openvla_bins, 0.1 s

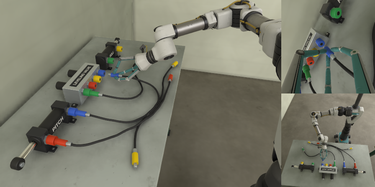R -121 -93 1079, -80 32 51, 55 74 39, 15, tips 0 -12 197, 15 7 199, -12 7 198. Base. Camera 644, 0 -79 -61

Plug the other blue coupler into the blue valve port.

125 128 128 129 127 129 62 128 128 128 128 128 128 128 128 128 128 128 128
